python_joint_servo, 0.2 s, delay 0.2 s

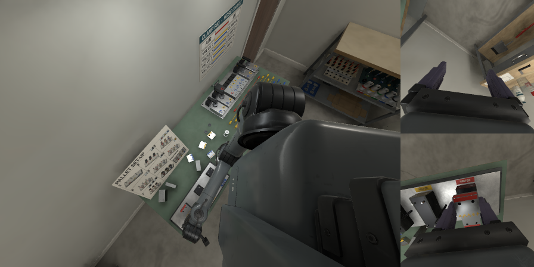R joints 1 -1 -70 83 -8 -84 103, 172 125 118, 0 0 -100, 44 90 -1, 52. L joints -20 -6 22 130 21 -84 -38, 337 423 304, 36 22 -91, -14 97 18, 94. Torso joints 740. Base. Head -80 69. Camera 170 -55 997, 6 -36 -93, -98 -17 0
right.servo_j([0.020, -0.018, -1.216, 1.445, -0.137, -1.474, 1.805])
right.gripper.move(0.052)
left.servo_j([-0.348, -0.110, 0.381, 2.270, 0.366, -1.472, -0.656])
left.gripper.move(0.094)
torso.move(0.740)
base.move(0.000, 0.000, 0.000)
head.move(-1.397, 1.200)

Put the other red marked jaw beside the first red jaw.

right.servo_j([0.024, -0.021, -1.218, 1.414, -0.134, -1.441, 1.800])
right.gripper.move(0.042)
left.servo_j([-0.346, -0.112, 0.383, 2.269, 0.365, -1.473, -0.659])
